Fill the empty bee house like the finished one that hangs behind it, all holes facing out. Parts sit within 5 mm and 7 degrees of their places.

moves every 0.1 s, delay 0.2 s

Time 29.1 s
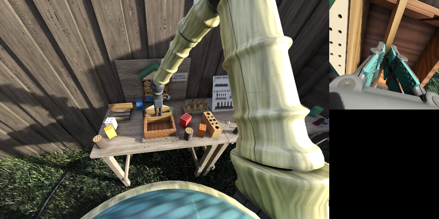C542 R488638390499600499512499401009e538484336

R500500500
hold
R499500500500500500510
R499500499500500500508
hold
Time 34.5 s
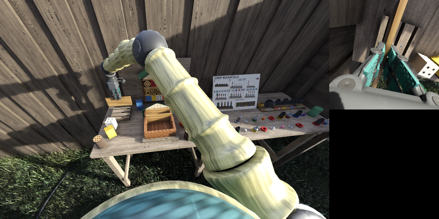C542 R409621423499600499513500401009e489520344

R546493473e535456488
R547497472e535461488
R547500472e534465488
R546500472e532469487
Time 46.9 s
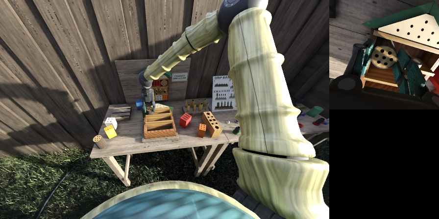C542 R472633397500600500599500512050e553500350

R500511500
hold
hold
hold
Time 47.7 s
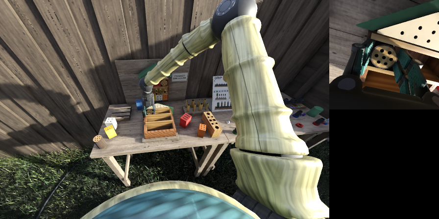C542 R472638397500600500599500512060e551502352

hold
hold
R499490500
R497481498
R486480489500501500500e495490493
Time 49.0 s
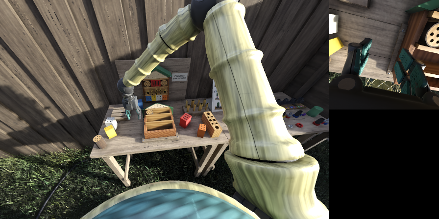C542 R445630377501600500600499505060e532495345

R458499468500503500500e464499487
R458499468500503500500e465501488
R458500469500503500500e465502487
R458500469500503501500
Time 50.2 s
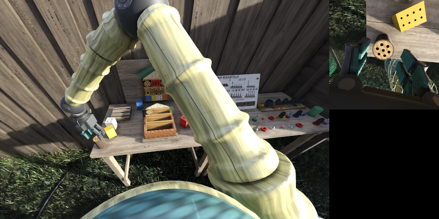C542 R397632341500600499600500493066e487497327

hold
hold
hold
R500505501
R500511501
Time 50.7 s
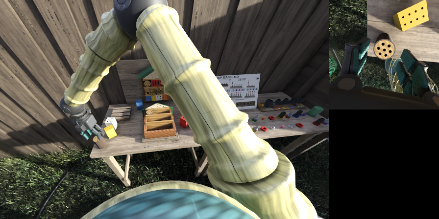C542 R397632341500600499600500493066e488497327

R500514501
R500514501
R500513501
R500512500e497508505
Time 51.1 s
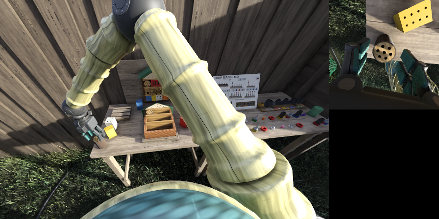C542 R397636341500600499600500493066e486499327

R500507500e499505504
R500503500
hold
R500500499500500500470
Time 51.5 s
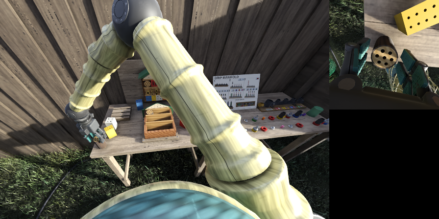C542 R397641342500600499600500493066e484502329

hold
hold
hold
hold
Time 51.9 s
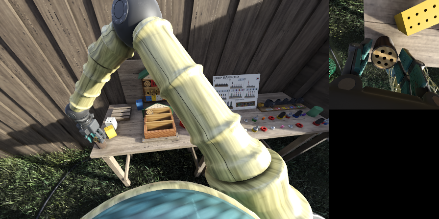C542 R397641342500600499600500493050e484502329

hold
R500490500
R500479500
R500464500500499500500
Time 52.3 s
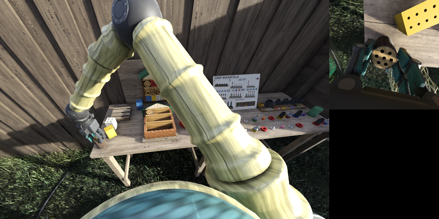C542 R397640342500600499600500493050e485502329

R501454500500498500500e520478495
R505448503500498500500e526477497
R513452507500498500500e529478499
R526464515499498500500
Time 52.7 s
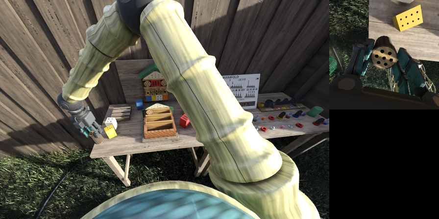C542 R397625342500600500600500495050e490495327

R537479521499498500500
R544491525500498500500e539491512
R546497526500498499500e539494513
R547500526500498499500e539496513
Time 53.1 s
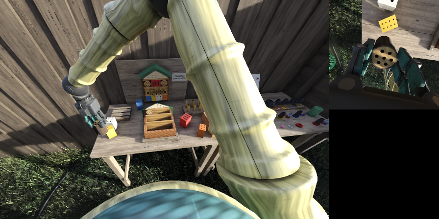C542 R410611349499600499600501498050e505486328

R546500526500498499500e538496511
R546499525500498500500e538497510
R546499526500498500500e539498509
R546499526500498499500e539500508
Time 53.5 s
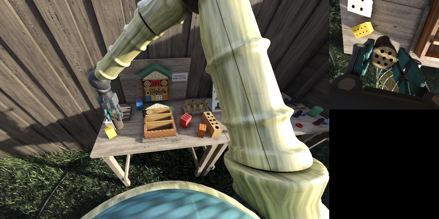C542 R433611362500600499600500502050e527484334

R546500526500498499500e539501507
R545500525500498500500e539502506
R545499525500498500500e539502505
R546499525500498499500e539503505
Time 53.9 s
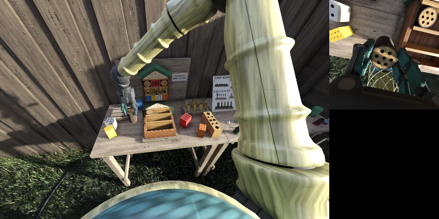C542 R453611373500600499600500505050e544484338

R546499526500498499500e538505504
R545500526e538506502
R545499526501498500500e538506501
R546499526e537506501
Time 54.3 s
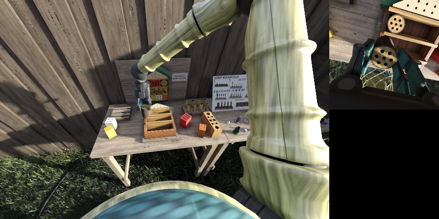C542 R473611384500600499600500507050e562486339

R546499525500498499500e536507500
R545500525500498499500e534509500
R541502524500498500500e531510500
R531506518e521509501
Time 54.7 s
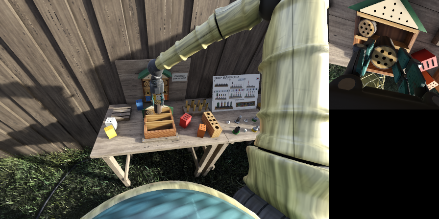C542 R493611395500600499599500511050e578490340

R519508511e511507502
R508505505501499499500e504503501
hold
hold
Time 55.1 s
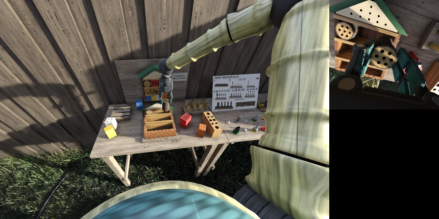C542 R503614401500600499599500512050e585493340

hold
R500505500
R500509500
R500513500
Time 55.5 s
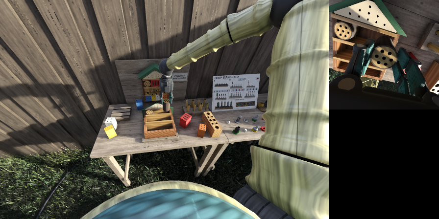C542 R503614401500600500599500513050e585493340

R500515500
R499517499
R499518499
R500523499e496510509
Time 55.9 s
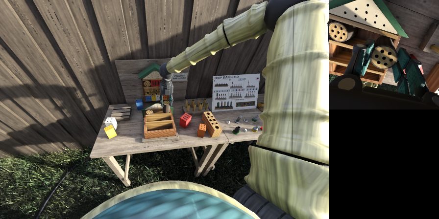C542 R503620401500600500599500513050e583495342

R501528500e496513511
R501529500e494513511
R500525499e494511509
R500517499
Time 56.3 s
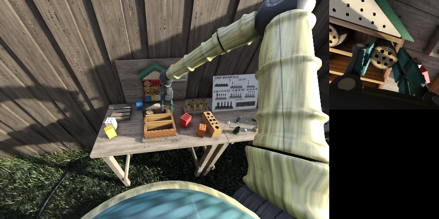C542 R503633401500600500599500513050e580501347

R500510499
R500504500
R500501500
hold
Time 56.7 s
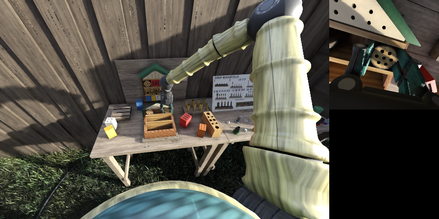C542 R503638401500600500599500513050e579503349

hold
R500500499500500500510
R500500499500500500508
hold
hold
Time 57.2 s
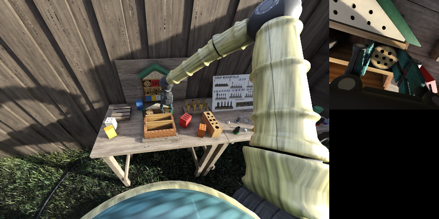C542 R503638401500600500599500513053e579503349

hold
hold
R499490500
R501482500500498500504
R510482496500492500500
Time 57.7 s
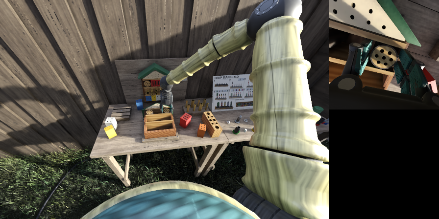C542 R503637401500600500599500513058e579502348

R520488491500487500508e529498490
R528493489500483500500e536501489
R532497488500482500506e537503489
R533499487500482500500e538504487
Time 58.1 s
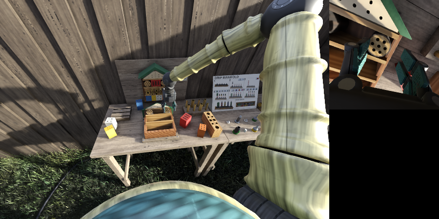C542 R509631399500600500597500526067e586500345

R533500486500482500505e538505486
R534501486499482499500e538506485
R534500487499482499504e536507484
R532501487500482500500e535508484
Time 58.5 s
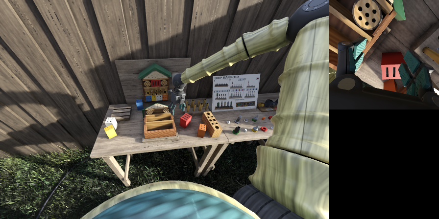C542 R524631393500600501586500552079e602502340

R528502488500484500500e532509485
R520503492500487499500
R512505495499491499500
R504503498
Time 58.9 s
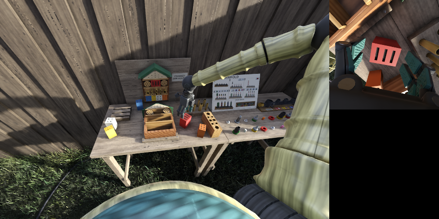C542 R538632388500600501568499573083e619507332

R501501499500499500500
hold
hold
R499508500
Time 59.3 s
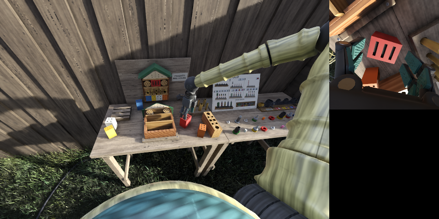C542 R540633387500600500565500576083e621507331

R499516500
R499519500
R499516500e496506508
R500510499e498505505
